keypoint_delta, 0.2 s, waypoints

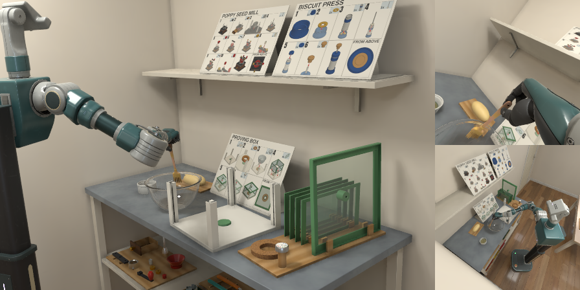R -230 449 1905, 16 79 59, 23 -61 76, 0, tips 16 38 124, 17 54 125, 7 45 63, -10 43 56, -22 41 51. Base. Camera 710, -1 23 97, 100 5 0

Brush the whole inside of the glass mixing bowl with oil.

R492490468509491512512483516t502512496i502490496m500499500r500499500l501499501 B500500500
